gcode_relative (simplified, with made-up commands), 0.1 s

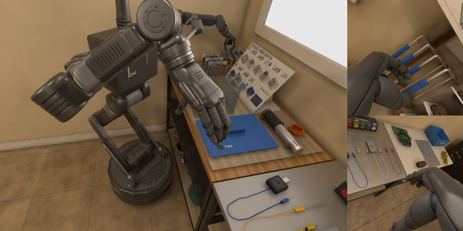R 568 -264 428, 0 0 -100, 100 0 0, 96, tips 15 -12 123, 21 106 124, 4 106 125, -13 107 122, -28 104 102. L 185 807 175, 0 0 -100, -64 -77 0, 22, tips 15 -28 124, 24 -66 126, 7 -65 125, -10 -40 66, -21 -39 59. Base. Camera 707 -554 719, -45 60 -66, 78 62 4

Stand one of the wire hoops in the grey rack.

T2 G91 G1 X-0.6 Y0.5 Z-3.8 A0.0 B0.0 C0.0 S22.0
